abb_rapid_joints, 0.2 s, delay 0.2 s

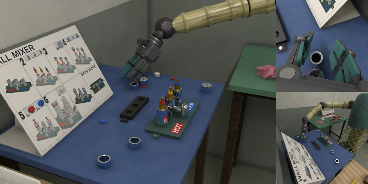R joints 88 27 78 68 118 38 -36, 1000 -3 916, 31 61 -73, 89 -46 -1, 49. Torso joints 674. Camera 335 876 1390, 52 -73 -45, -82 -58 -1
MoveAbsJ [87.6,26.6,77.5,67.6,118.0,38.0,-36.0], vmax, fine, tool0;
g_MoveTo 48.9;
Set_torso [673.8];

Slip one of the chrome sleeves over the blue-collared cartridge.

MoveAbsJ [86.9,26.7,77.7,67.5,118.0,37.8,-36.6], vmax, fine, tool0;
